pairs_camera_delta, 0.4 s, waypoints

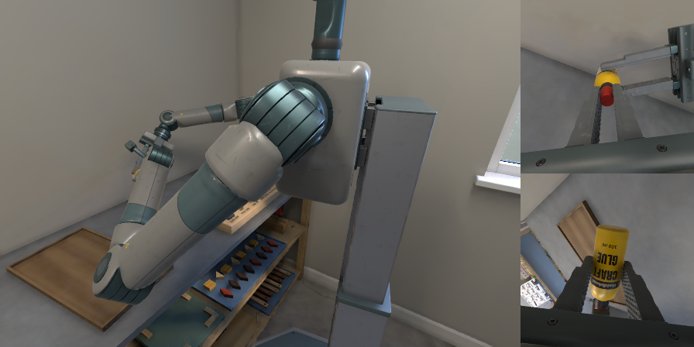R -473 2 1051, -32 88 -34, 78 45 43, 41. L -435 -3 987, -54 14 83, 37 -85 38, 17. Base. Camera 614, 2 -92 -40

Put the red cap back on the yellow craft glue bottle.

R: position x=+0 y=-1 z=+1 rotation rx=+0.2 ry=+0.2 rz=+0.1 grip=-9 | L: position x=+0 y=+0 z=-1 rotation rx=-0.1 ry=+0.0 rz=+0.0 grip=+28 | base forward=+0 left=+0 turn_left=+0.0
